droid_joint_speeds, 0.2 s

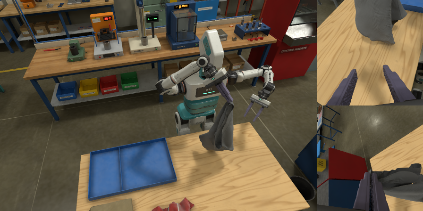R joints 136 29 -75 78 -75 88 -81, 491 -65 640, 61 42 -67, -35 -61 -71, 4. L joints 90 93 -75 131 114 -65 -23, 377 244 270, 32 -54 -78, -86 -50 0, 60. Torso joints 401. Base. Camera 1160 -601 1386, -70 14 -70, 24 97 -4

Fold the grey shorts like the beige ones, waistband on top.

[0.10, -0.11, -0.05, -0.18, 0.05, 0.14, 0.50, 0.96, -0.06, 0.11, -0.06, 0.06, 0.07, 0.24, -0.12, 0.53, 0.000, 0.000, 0.000, 0.00]
